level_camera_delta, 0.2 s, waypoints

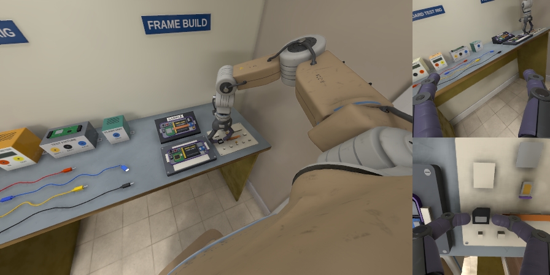R 70 497 461, 0 100 0, 93 0 37, 29, tips 0 -23 131, 0 22 131. L -474 352 -253, 12 7 99, 96 25 -14, 126, tips 0 75 146, 0 -74 147. Base. Head -37 45. Camera 1332, 0 71 70, 100 0 0

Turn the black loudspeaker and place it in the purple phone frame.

R500500500500500500499t500500500i500500500 L500500500500500500500 B500500500 E501500
